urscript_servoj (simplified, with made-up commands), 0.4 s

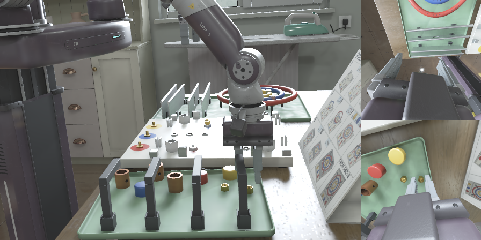R joints -7 77 13 52 0 37 -99, 564 -126 38, 0 0 -100, 96 27 0, 24. L joints 72 11 40 94 0 34 -72, 174 529 251, 0 0 -100, 0 -100 0, 94. Torso joints 781. Base. Camera 767 -855 383, -41 87 -28, 91 41 -7
right: servoj([-0.1218, 1.3396, 0.2314, 0.9156, 0.0049, 0.6493, -1.7282])
right: rq_move(191)
left: servoj([1.2504, 0.1983, 0.7031, 1.6468, -0.0014, 0.5946, -1.2491])
left: rq_move(0)
set_torso([0.781])
set_base([0.000, 0.000, 0.0000])

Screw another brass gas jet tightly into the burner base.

right: servoj([-0.1212, 1.4089, 0.2194, 0.8627, 0.0049, 0.6436, -1.7288])
